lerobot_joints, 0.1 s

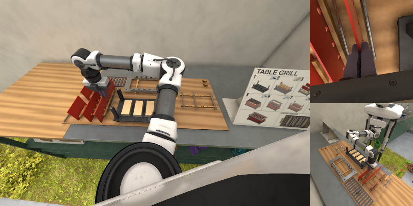R joints 35 98 -85 105 -81 92 -91, 705 149 85, 0 0 -100, -32 -95 0, 3. Torso joints 612. Base. Head -16 53. Camera 241 -21 536, 58 -17 -80, -28 -96 0
{"j1.pos": 35.3, "j2.pos": 98.3, "j3.pos": -85.2, "j4.pos": 105.1, "j5.pos": -80.9, "j6.pos": 92.5, "j7.pos": -91.1, "grip.pos": 3, "t1.pos": 612.1, "forward.pos": 0.0, "left.pos": 0.0, "turn_left.pos": 0.0, "pan.pos": -16.1, "tilt.pos": 52.8}

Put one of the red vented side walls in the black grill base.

{"j1.pos": 35.4, "j2.pos": 98.9, "j3.pos": -84.4, "j4.pos": 105.0, "j5.pos": -80.1, "j6.pos": 93.1, "j7.pos": -91.2, "grip.pos": 0, "t1.pos": 612.2, "forward.pos": 0.0, "left.pos": 0.0, "turn_left.pos": 0.0, "pan.pos": -15.9, "tilt.pos": 52.7}
